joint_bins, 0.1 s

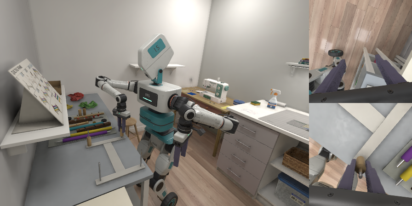R joints 101 33 -103 130 -87 79 78, 305 -98 77, 0 0 -100, 30 -95 0, 25. L joints 126 97 -105 120 -83 110 -50, 300 451 174, 0 0 -100, 97 26 0, 80. Torso joints 322. Base. Camera 858 813 709, -65 -67 -35, -74 67 7

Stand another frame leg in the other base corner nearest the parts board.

129 127 126 127 127 126 128 32 128 127 130 127 129 130 128 160 125 128 128 128
